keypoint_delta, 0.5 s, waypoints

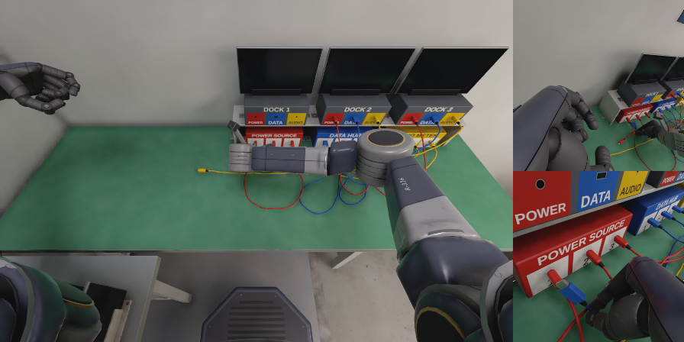R 15 580 471, -21 91 37, 87 0 49, 0, tips 16 40 125, 17 52 126, 6 44 68, -9 40 61, -21 40 55. L -383 268 372, 82 56 -16, -19 0 -98, 12, tips 18 -28 107, 17 -66 108, 6 -43 74, -10 -40 66, -21 -39 59. Base. Head 0 54. Camera 1407, 0 81 59, 100 0 0

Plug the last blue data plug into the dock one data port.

R499480489502500502502500502t501516494i502485494m500500495r500501496l500501497 L501500500498499495500499504t500500501i500500500m500500500r500500500l500500499 B500500501 E499499
